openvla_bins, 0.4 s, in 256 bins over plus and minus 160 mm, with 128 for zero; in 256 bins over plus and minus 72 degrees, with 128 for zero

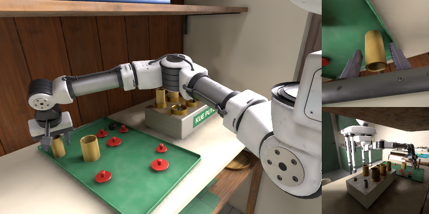R -349 124 687, -18 70 69, -85 24 -46, 55. Base. Camera 420, -3 -92 -40

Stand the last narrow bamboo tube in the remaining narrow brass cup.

128 128 128 128 128 128 1 128 128 128
